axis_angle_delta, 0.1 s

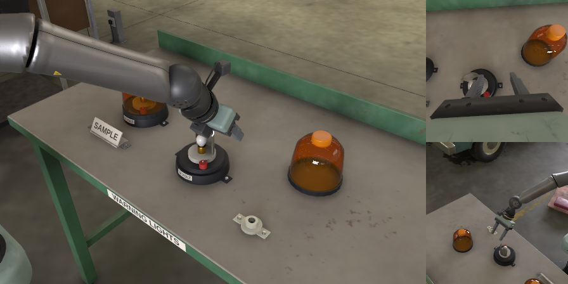R 554 -300 143, 62 4 -79, 7 -100 0, 58. Camera -7 -753 662, 60 52 -61, 65 -76 -2

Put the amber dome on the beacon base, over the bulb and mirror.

position: 2.8 -4.6 1.1; rotation: 0.02 0.24 -0.97 6.2; gripper: 6.5
